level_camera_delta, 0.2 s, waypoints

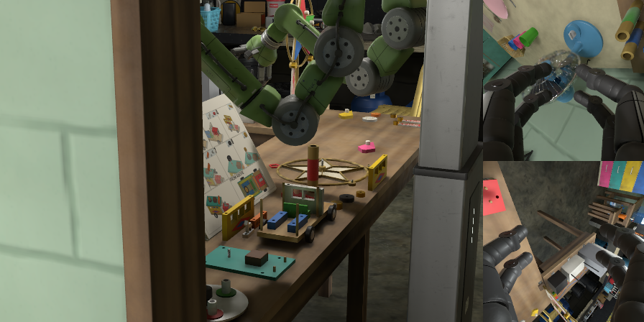R 1 393 2332, -51 71 49, -64 -69 33, 82, tips 18 -49 147, 18 49 147, -18 49 147, -18 -49 146. L -302 356 1687, -70 71 9, 39 49 -77, 27, tips 18 21 146, 18 -22 147, -18 -22 147, -18 21 147. Base. Camera 677, 0 27 96, 100 1 0

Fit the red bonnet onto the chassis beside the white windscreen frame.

R501521497499500498499t500500499i500500500m500499501r500500500 L500500499500500500499t500500500i500500500m500501500r500501500
